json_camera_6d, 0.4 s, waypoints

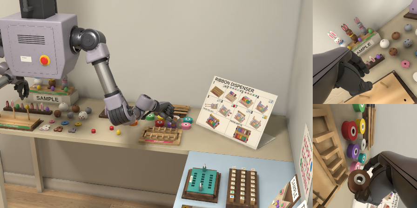R 98 87 2199, 78 62 7, 17 -33 93, 31, tips 15 15 124, 23 77 125, 5 45 63, -12 43 56, -28 40 51. L -758 -43 2279, 0 92 40, -21 39 -90, 20, tips 15 -30 125, 22 -65 126, 5 -64 125, -11 -40 67, -27 -37 59. Base. Camera 1849, 0 -92 -40
{"right": {"position": [0.098, 0.087, 2.199], "rotation": [-0.597, 0.716, 0.362, 0.169, -0.329, 0.929], "gripper": 0.031, "thumb": [0.015, 0.015, 0.124], "index": [0.023, 0.077, 0.125], "middle": [0.005, 0.045, 0.063], "ring": [-0.012, 0.043, 0.056], "little": [-0.028, 0.040, 0.051]}, "left": {"position": [-0.758, -0.043, 2.279], "rotation": [0.977, 0.085, -0.195, -0.213, 0.392, -0.895], "gripper": 0.020, "thumb": [0.015, -0.030, 0.125], "index": [0.022, -0.065, 0.126], "middle": [0.005, -0.064, 0.125], "ring": [-0.011, -0.040, 0.067], "little": [-0.027, -0.037, 0.059]}, "base": [0.000, 0.000, 0.000]}

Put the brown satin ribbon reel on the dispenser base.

{"right": {"position": [0.101, 0.095, 2.200], "rotation": [-0.577, 0.739, 0.347, 0.154, -0.319, 0.935], "gripper": 0.016, "thumb": [0.022, 0.051, 0.114], "index": [0.020, 0.042, 0.113], "middle": [0.005, 0.046, 0.063], "ring": [-0.012, 0.043, 0.056], "little": [-0.027, 0.039, 0.051]}, "left": {"position": [-0.758, -0.043, 2.279], "rotation": [0.977, 0.085, -0.195, -0.212, 0.392, -0.895], "gripper": 0.020, "thumb": [0.015, -0.029, 0.125], "index": [0.022, -0.064, 0.126], "middle": [0.005, -0.064, 0.125], "ring": [-0.011, -0.041, 0.066], "little": [-0.027, -0.037, 0.059]}, "base": [0.000, 0.000, 0.000]}
